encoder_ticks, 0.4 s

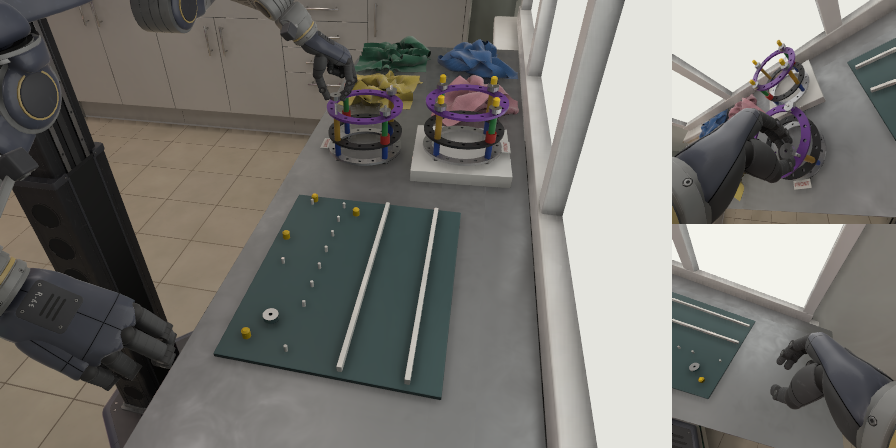R joints 92 57 -44 98 79 -99 1, 380 -451 231, 3 34 -94, 100 -9 0, 32, tips 15 23 125, 24 70 126, 7 70 125, -10 40 66, -21 39 60. L joints 89 87 -90 131 55 -74 63, 390 315 171, 0 0 -100, -95 -30 0, 18, tips 14 -30 124, 24 -63 125, 6 -63 125, -10 -42 56, -22 -41 51. Torso joints 668. Base. Camera 675 -721 641, -22 76 -62, 97 24 -4
3095,2700,1551,3162,2951,924,2058,32,15,23,125,24,70,126,7,70,125,-10,40,66,-21,39,60,3060,3036,1024,3534,2676,1211,2767,18,14,-30,124,24,-63,125,6,-63,125,-10,-42,56,-22,-41,51,668,0,0,2048

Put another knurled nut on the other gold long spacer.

3095,2700,1551,3162,2951,924,2057,32,15,23,125,24,71,126,7,70,125,-10,40,65,-21,39,60,3060,3025,1006,3533,2655,1216,2770,3,16,-41,121,23,-57,124,6,-58,123,-10,-43,56,-21,-41,51,668,0,0,2048
